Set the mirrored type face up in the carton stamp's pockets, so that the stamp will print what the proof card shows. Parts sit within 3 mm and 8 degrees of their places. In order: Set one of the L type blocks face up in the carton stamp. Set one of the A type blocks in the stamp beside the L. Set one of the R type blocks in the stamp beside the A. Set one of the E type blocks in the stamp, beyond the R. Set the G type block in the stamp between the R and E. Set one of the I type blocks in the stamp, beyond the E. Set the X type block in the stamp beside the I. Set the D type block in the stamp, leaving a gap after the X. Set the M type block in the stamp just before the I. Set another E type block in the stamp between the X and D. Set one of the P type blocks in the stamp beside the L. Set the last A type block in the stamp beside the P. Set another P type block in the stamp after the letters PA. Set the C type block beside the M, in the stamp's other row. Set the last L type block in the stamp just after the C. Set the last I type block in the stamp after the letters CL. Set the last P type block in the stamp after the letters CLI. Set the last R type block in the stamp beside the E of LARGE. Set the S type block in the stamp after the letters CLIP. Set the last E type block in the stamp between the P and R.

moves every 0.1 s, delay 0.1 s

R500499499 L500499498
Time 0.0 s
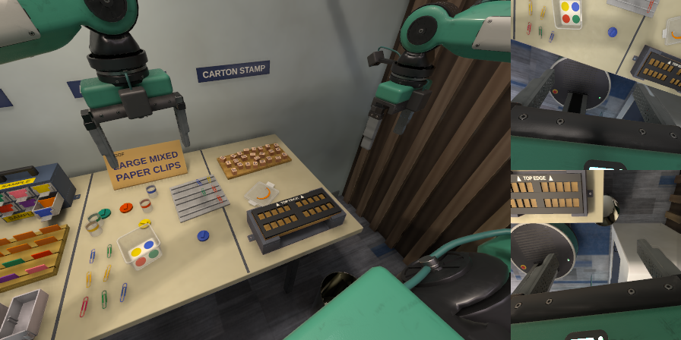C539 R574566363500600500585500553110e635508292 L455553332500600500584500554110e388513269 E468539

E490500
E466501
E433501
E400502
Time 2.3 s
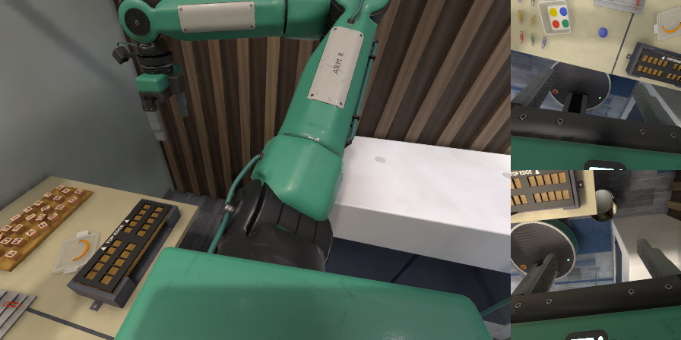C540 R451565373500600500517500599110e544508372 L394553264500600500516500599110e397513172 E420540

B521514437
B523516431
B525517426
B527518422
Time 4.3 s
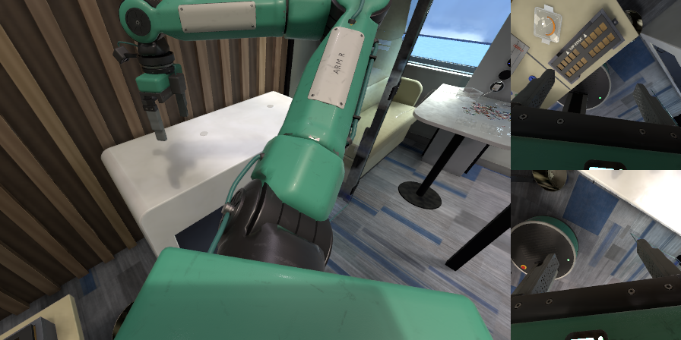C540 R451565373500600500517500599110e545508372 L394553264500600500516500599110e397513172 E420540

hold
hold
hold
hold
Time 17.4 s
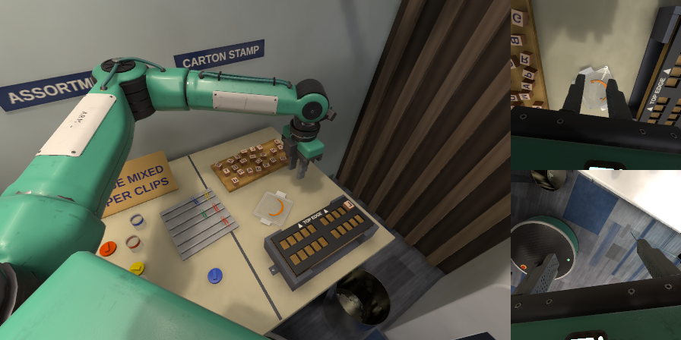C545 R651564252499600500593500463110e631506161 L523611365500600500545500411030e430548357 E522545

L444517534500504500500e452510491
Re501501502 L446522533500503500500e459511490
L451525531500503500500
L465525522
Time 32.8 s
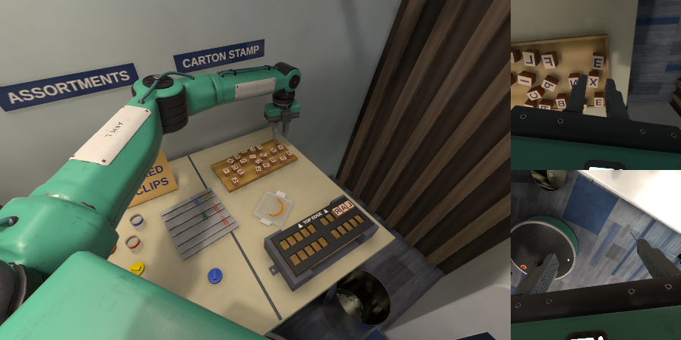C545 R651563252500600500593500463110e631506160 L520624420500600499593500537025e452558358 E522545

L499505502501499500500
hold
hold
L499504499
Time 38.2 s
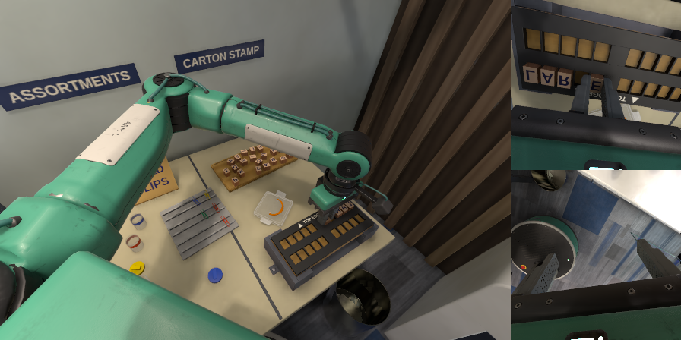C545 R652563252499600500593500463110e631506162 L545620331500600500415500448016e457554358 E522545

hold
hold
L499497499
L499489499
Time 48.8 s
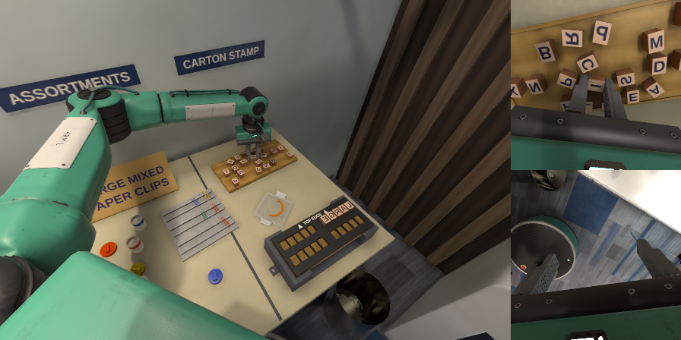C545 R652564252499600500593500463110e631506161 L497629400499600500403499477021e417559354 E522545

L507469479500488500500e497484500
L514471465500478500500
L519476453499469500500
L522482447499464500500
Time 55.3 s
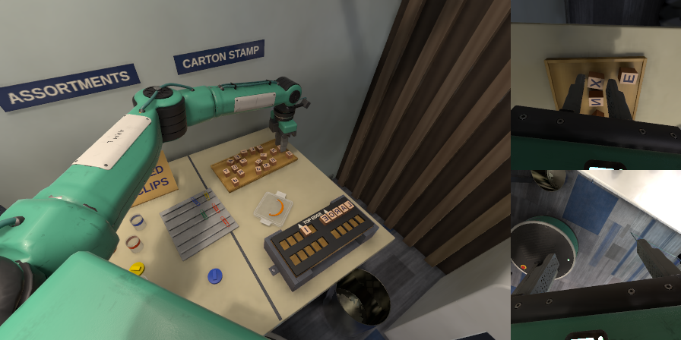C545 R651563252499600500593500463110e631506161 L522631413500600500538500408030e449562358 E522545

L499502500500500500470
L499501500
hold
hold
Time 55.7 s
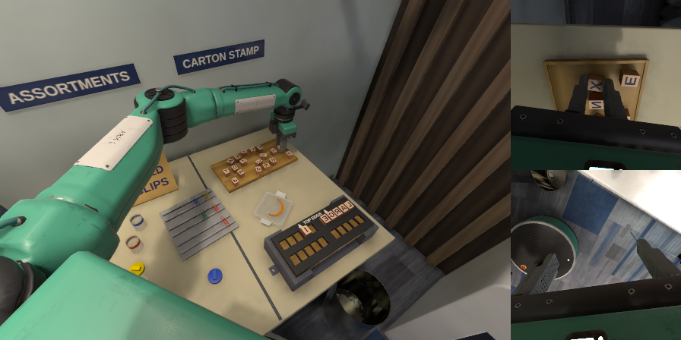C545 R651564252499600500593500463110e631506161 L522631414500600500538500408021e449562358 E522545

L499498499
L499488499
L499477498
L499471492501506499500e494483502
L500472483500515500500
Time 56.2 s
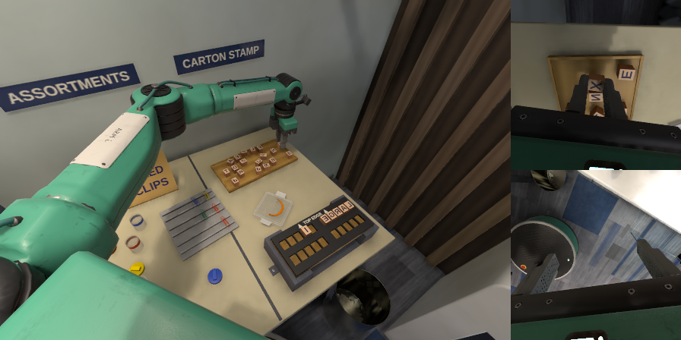C545 R651564252499600500593500463110e631506160 L522624412500600500535500406021e447559358 E522545

L500474470500527500500
L500479457499538500500
L500482451500545500500
L501486448499548500500e484492499
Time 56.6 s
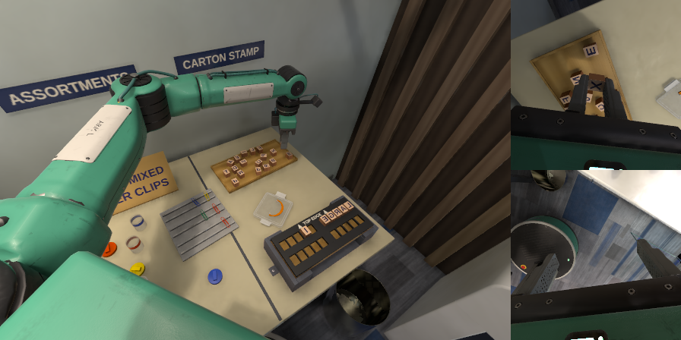C545 R651564252499600500593500463110e631506161 L523615396500600501485501401021e438554358 E522545

L501489447499548500500e487492499
L501491446499549500500e489496499
L501493446499549500500e491498499
L500494447499549500500e494497499
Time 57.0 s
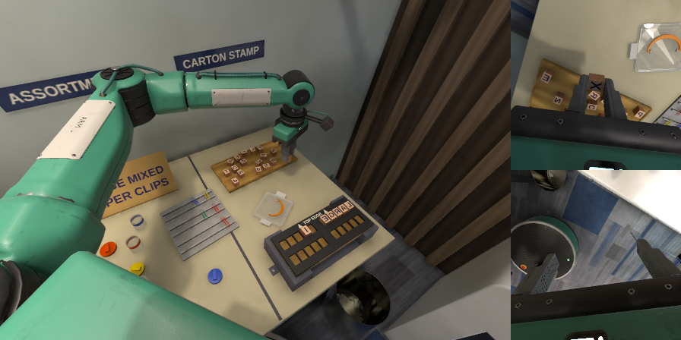C545 R652564252499600500593500463110e631506161 L524611374500600500424500435021e433551358 E522545

Re501500502 L501495447500549500500e499498500
L501496446500549500500e502498500
L501497446499549500500
L501499446499549500500
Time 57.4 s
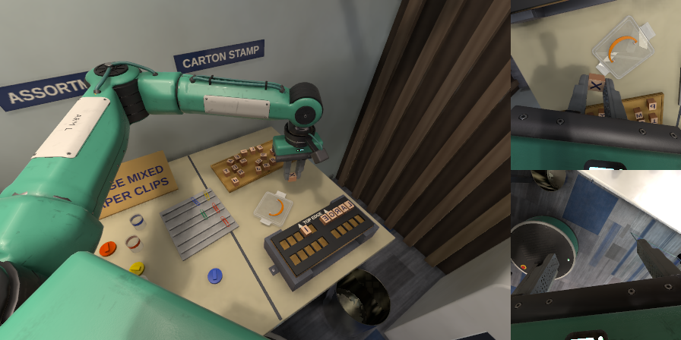C545 R652563252499600500593500463110e631506161 L525609352500600500400500501021e433549358 E522545

L501499447499548500500
L501501447500548500500e515499501
L500502450500546500500
L500503454500541500500
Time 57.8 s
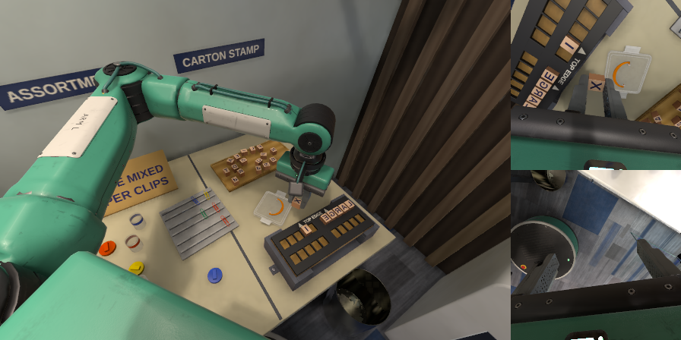C545 R652562252499600500593500463110e631506161 L526609330500600501424499565021e438549358 E522545

L500506465499530500500
L500507477499519500500
L499505488
L499502496500502500500
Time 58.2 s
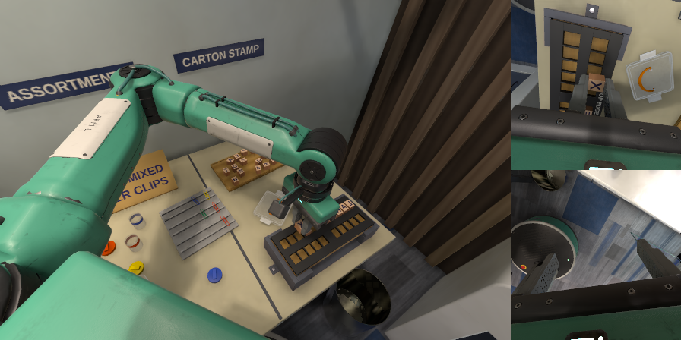C545 R651562252499600500593500463110e631506161 L527612319500600500448500585021e443551358 E522545

hold
L499499500
L499500500
L499504500500500499500
L499509500
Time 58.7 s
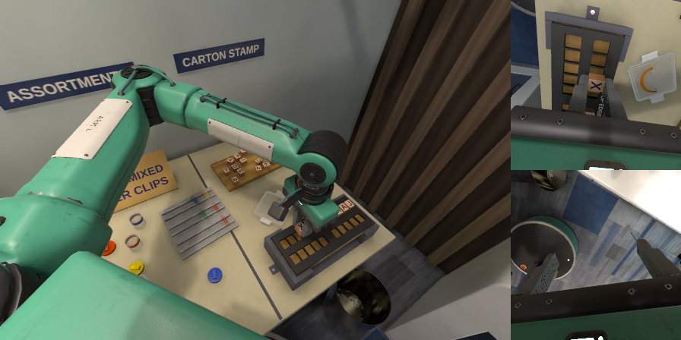C545 R651562252499600500593500463110e631506161 L527612319499600500448500586021e443552358 E522545

L499511500
L499511500
L499510500
L499511499
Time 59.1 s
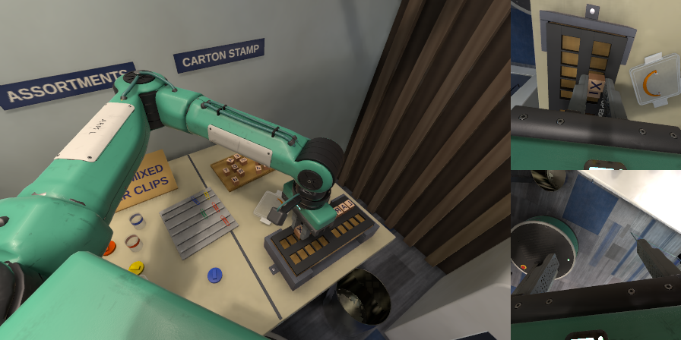C545 R651562252499600500593500463110e631506161 L527617320500600500448500586021e443555358 E522545

L499510499
L499510500
hold
L499508500
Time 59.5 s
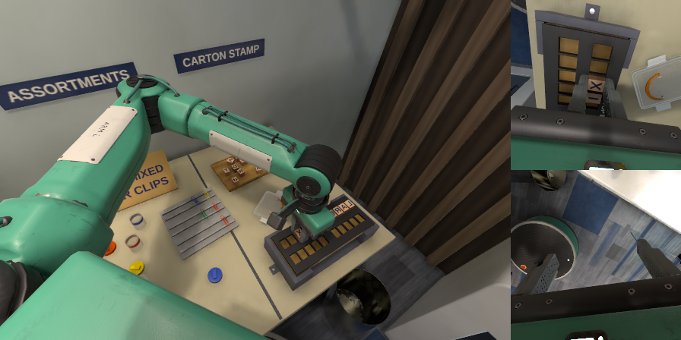C545 R652562252500600500593500463110e631506162 L527619320500600500448500586021e443556359 E522545

hold
hold
L499504500
L499500499500500500511
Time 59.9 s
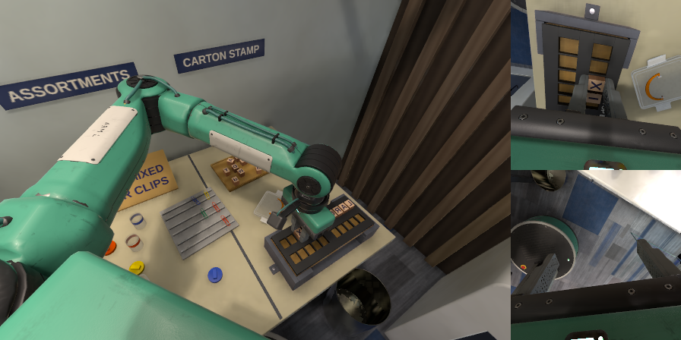C545 R652563252499600500593500463110e631506162 L527619320500600500448500586021e443556359 E522545

L499499499
hold
hold
L499497500
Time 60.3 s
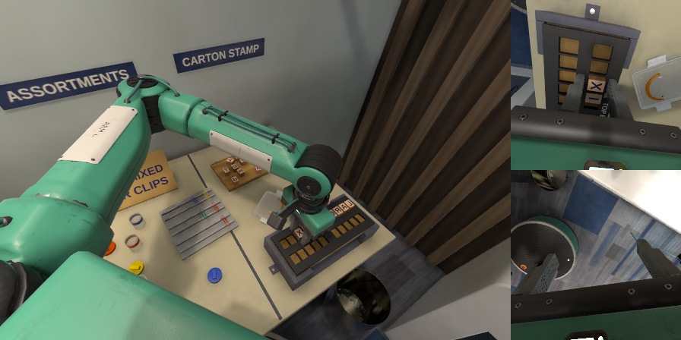C545 R651562252500600500593500463110e631506161 L527619319500600500448500586032e443556359 E522545

L499489500
L498480502500499500500
L492475511500494500500
L484475523500487500492
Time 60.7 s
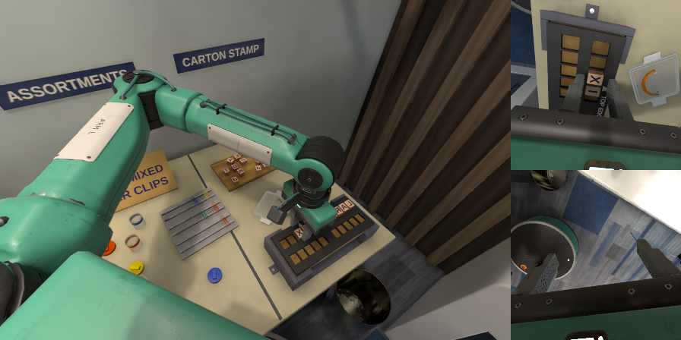C545 R651562252499600500593500463110e631506161 L526612321500600500445500584032e441552358 E522545

L473481539500477499500e456488496
L466490551500468500500
L462497557500462500500
L462503557500460500500
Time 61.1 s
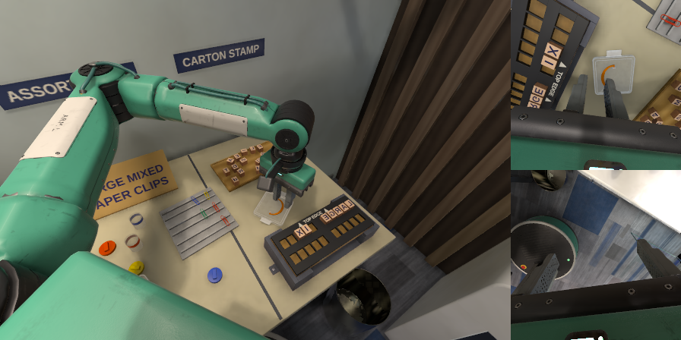C545 R651562252499600500593500463110e631506161 L513607341501600500415501553024e421549356 E522545

L463507557500460500500
L463509556500460500500e464504488
L462512556500460500500e469503488
L463516555500461500500e476505490
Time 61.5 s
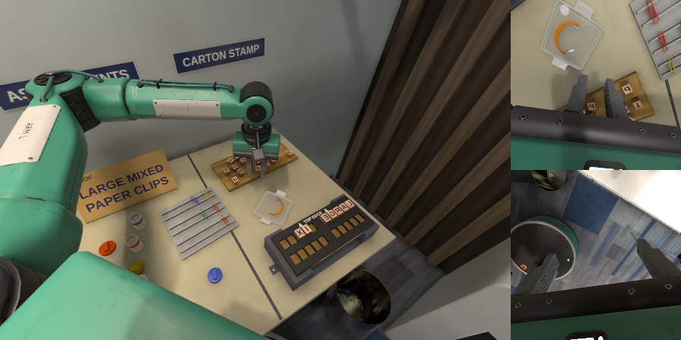C545 R652562252499600500593500463110e631506161 L497611365501600499400501497024e405551350 E522545

L465521553501462500500
L468525549501465501500
L476528535500474501500
L486525521501484500500
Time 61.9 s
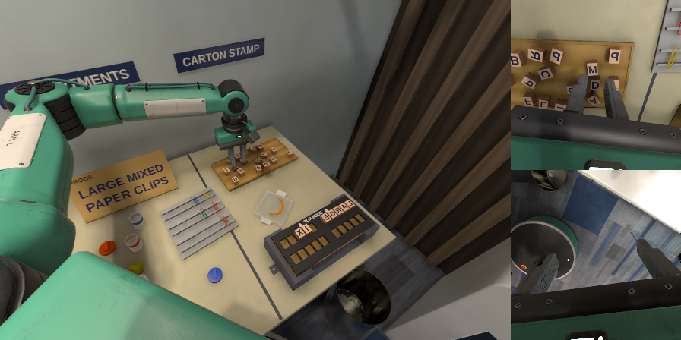C545 R652562252500600500593500463110e631506161 L484621384501600499414500450024e399556347 E522545

L494515509501492500500
hold
L500499499
hold
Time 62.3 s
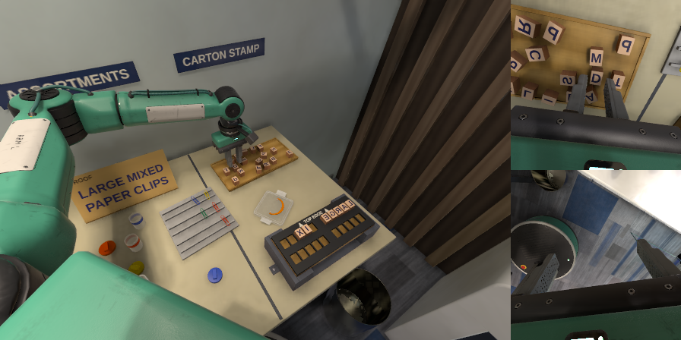C545 R652562252500600500593500463110e631506161 L482625387500600500417500444024e399557347 E522545

L500500499
L500505499
L500510499
L500510499
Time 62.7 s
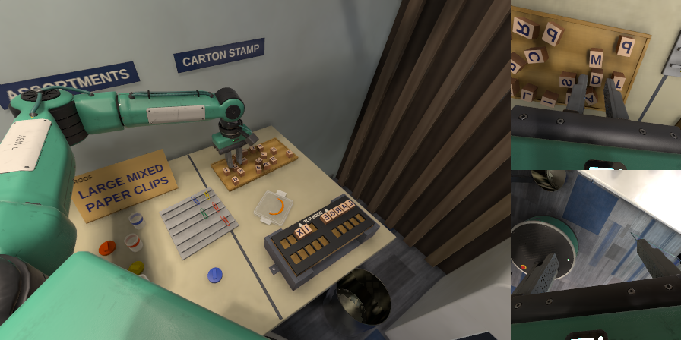C545 R652562252500600500593500463110e631506161 L482627387500600500417500444024e399558347 E522545

L500508499
L500506499
L499503499500500501476
hold
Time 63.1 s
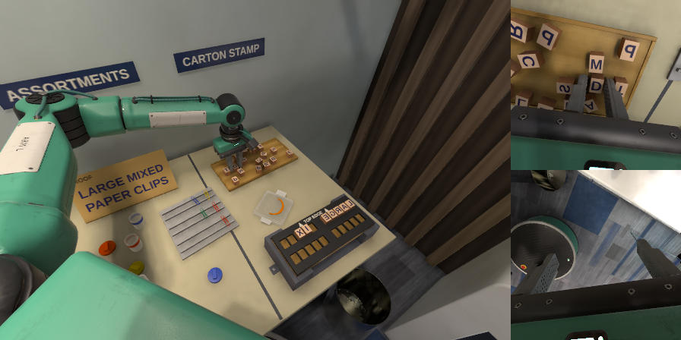C545 R652562252500600500593500463110e631506161 L482630387500600500417500444016e400560348 E522545

hold
hold
L500498500
L500488500
L500476498e499489500
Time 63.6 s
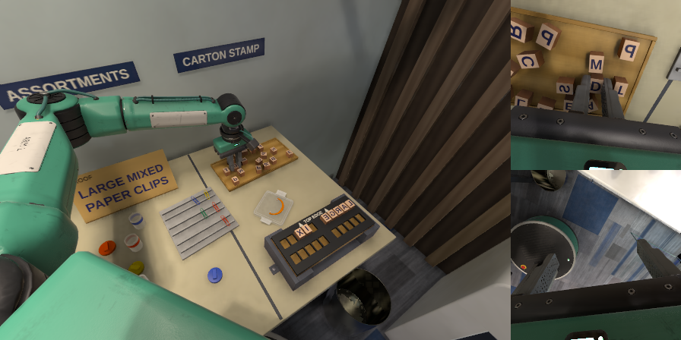C545 R652562252500600500593500463110e631506161 L482629387499600500417499444016e400559348 E522545

L504468488e499485500
L510466477e499487500
L518470462500501500500e502488501
L524475449e508491504
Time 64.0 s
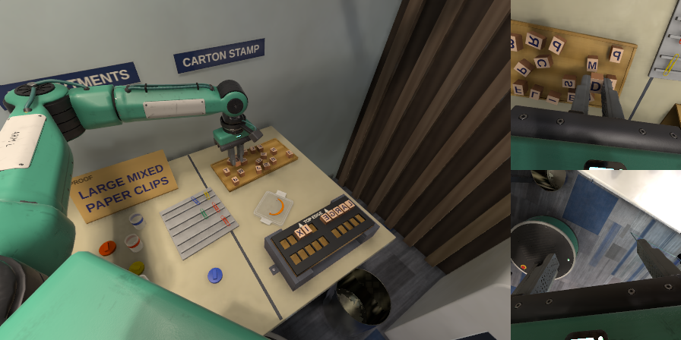C545 R652562252500600500593500463110e631506161 L487616378500600501417500444016e399553348 E522545

L527482442499502500500e512493506
L527486440e519492508
L527491439499501500500
L528493438500501500500
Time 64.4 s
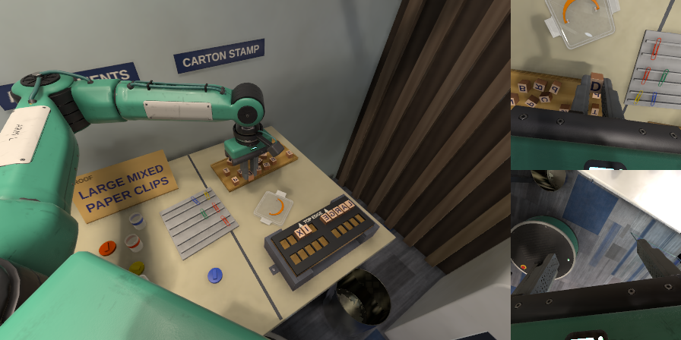C545 R652562252499600500593500463110e631506161 L499609353500600500416500446016e406550351 E522545

L528495439499502500500
L528497439
L528501440499501499500e548498511
L526504443500502499500
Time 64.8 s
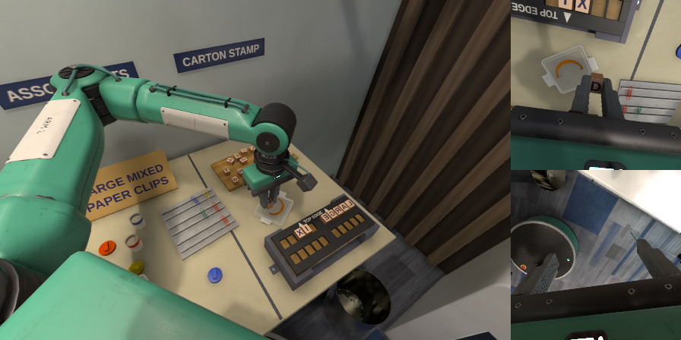C545 R652562252500600500593500463110e631506161 L511609328500600500415500447016e423549356 E522545

L520506455
L513509468
L506506484
hold
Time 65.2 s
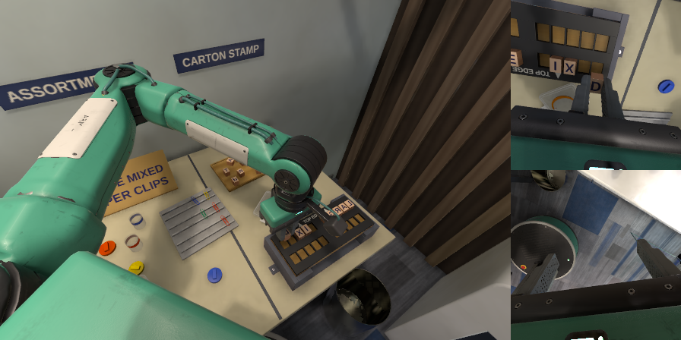C545 R651563252499600500593500463110e631506161 L518612314500600501414500449016e437551358 E522545

hold
hold
L500505499499500500500
L500511499499499500500
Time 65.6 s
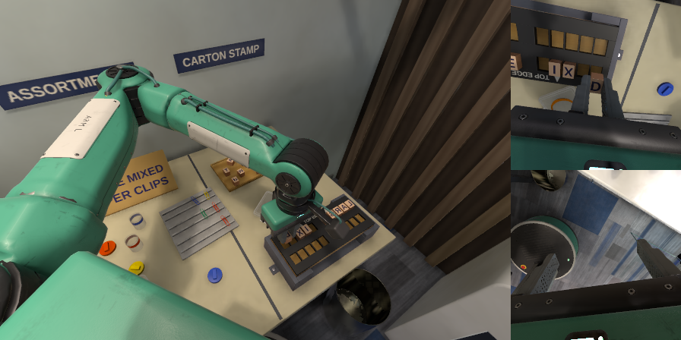C545 R652563252500600500593500463110e631506161 L518613314500600500414500449016e437551358 E522545

L499513500
L499511500
L499510499
L499510499
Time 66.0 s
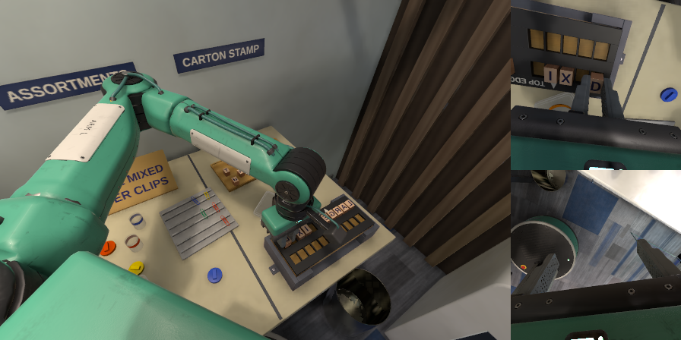C545 R652562252499600500593500463110e631506161 L518618314500600500415500448016e437555358 E522545

L499510499
L499510500
L499509500
hold
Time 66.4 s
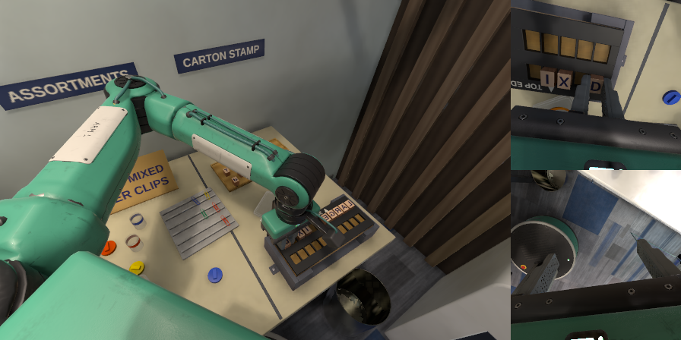C545 R652563252500600500593500463110e631506162 L518620315500600500415500448016e437556359 E522545

hold
hold
L499504499
L499500499499500500517
hold
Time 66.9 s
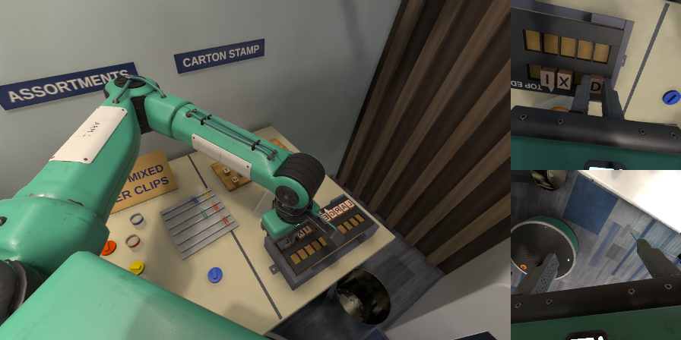C545 R652563252499600500593500463110e631506161 L518619314499600500415499448021e437556358 E522545

hold
L499498499
L499496500
L499489500
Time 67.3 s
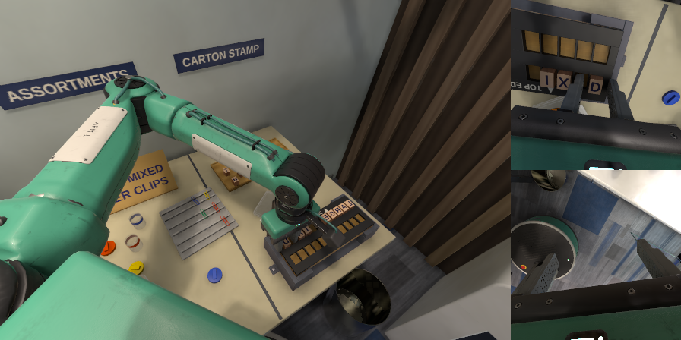C545 R652562252500600500593500463110e631506161 L518619314500600499415499448033e437556358 E522545

L499480502500501500500
L495474510500505500500
L489475522501511500497e476482498
L481482539501520500500
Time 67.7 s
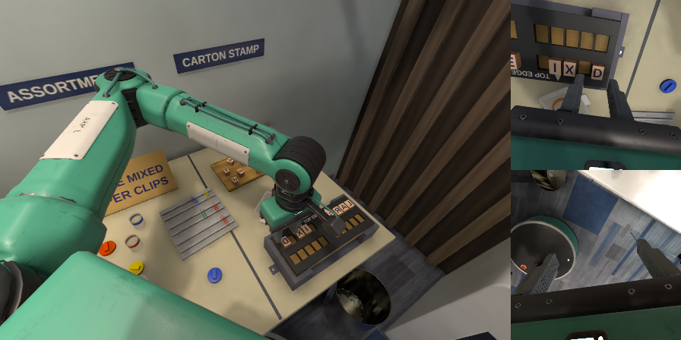C545 R651563252499600500593500463110e631506161 L516610319500600499411499455032e432550358 E522545

L476490552500528500500
L473497557500533500500
L473502558500536500500
L474507558501537500500
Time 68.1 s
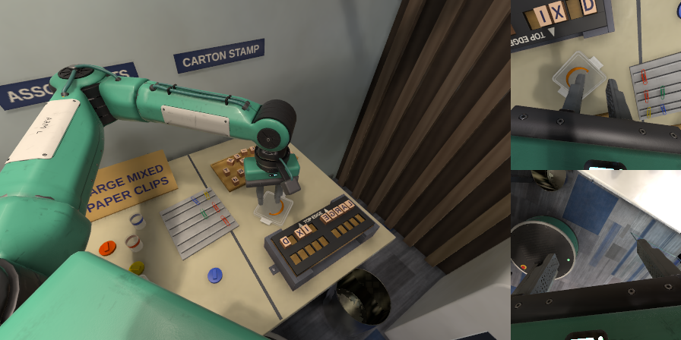C545 R652562252500600500593500463110e631506161 L506608341499600499400499499030e414550354 E522545

L474510558501537500500
L474513557501537500500e476504491
Re501500502 L475517555500536500500
L476522553501534500500
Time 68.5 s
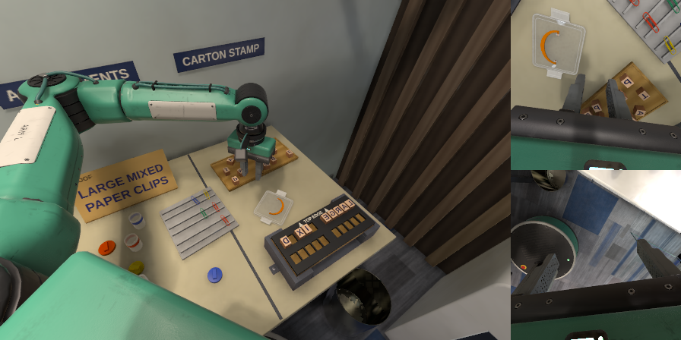C545 R652562252499600500593500463110e631506161 L495613366499600499413500549030e404552350 E522545

L478525548501532499500
L484528533501524500500
L491523519501515500500
L496514508501507500500
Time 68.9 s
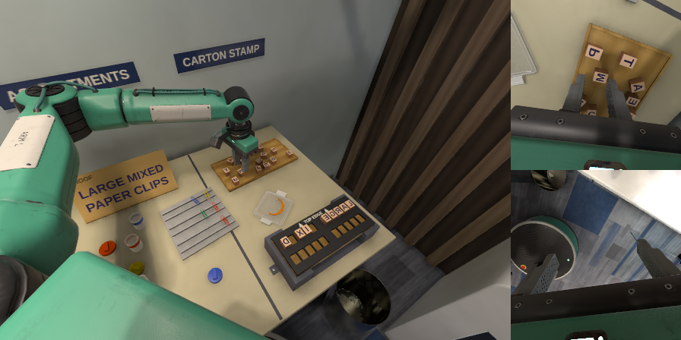C545 R652562252500600500593500463110e631506161 L488624381499600499435500576030e402557349 E522545

hold
L500500499
L500499498500500500500
L500500499
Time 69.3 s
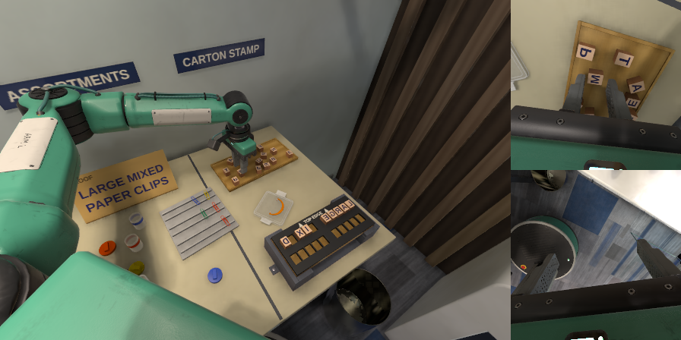C545 R652562252500600500593500463110e631506161 L487626381499600500437499578030e402558349 E522545

L500505499
L500509499500500499500
L500510499
L500508500
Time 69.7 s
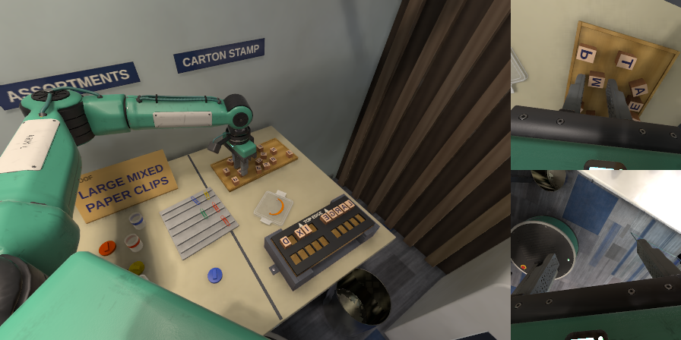C545 R652562252500600500593500463110e631506161 L487629381500600500437500578030e402559349 E522545

L500506500
L499503500500500500470
hold
hold
